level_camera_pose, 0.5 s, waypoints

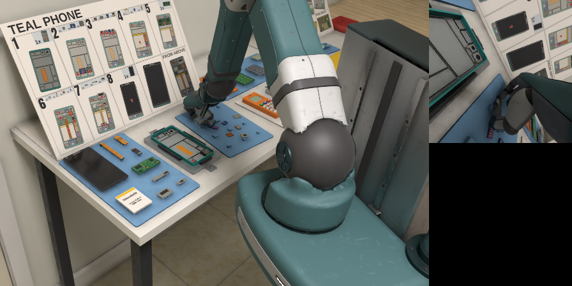R 11 704 1092, 27 92 28, -71 0 71, 12, tips 17 27 107, 18 65 108, 6 43 71. Base. Camera 1507, 4 58 81, 100 -7 0
R503676523527592528429500571012t500500500i500500500m500500500 B500500500

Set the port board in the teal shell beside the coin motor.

R503674523528592527429500571009t500503499i500497499m500500496
